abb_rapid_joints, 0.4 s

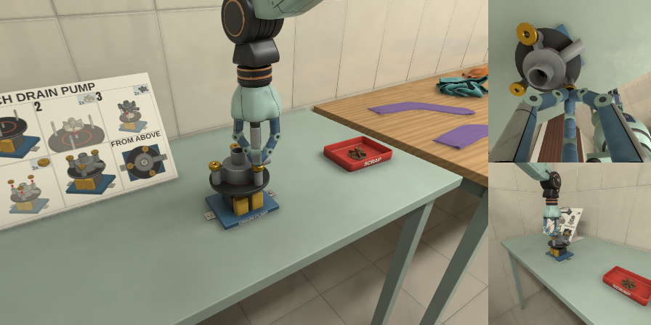R joints -31 16 90 -7 64 164, 424 249 149, 0 -1 -100, -64 -77 1, 1, tips 0 -9 145, 5 3 143, -8 5 145. Torso joints 155. Camera -51 311 422, 86 -6 -51, -10 -99 -5
MoveAbsJ [-31.2,16.4,90.2,-6.8,64.3,163.7], vmax, fine, tool0;
g_MoveTo 0.7;
Set_thumb [0.0,-9.5,144.9];
Set_index [5.3,3.0,143.2];
Set_middle [-8.1,4.9,144.7];
Set_torso [155.1];

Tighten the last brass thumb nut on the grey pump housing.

MoveAbsJ [-31.0,16.4,89.8,-6.5,64.7,114.7], vmax, fine, tool0;
g_MoveTo 8.3;
Set_thumb [0.0,-12.3,146.9];
Set_index [10.5,6.1,146.3];
Set_middle [-10.9,6.2,146.5];
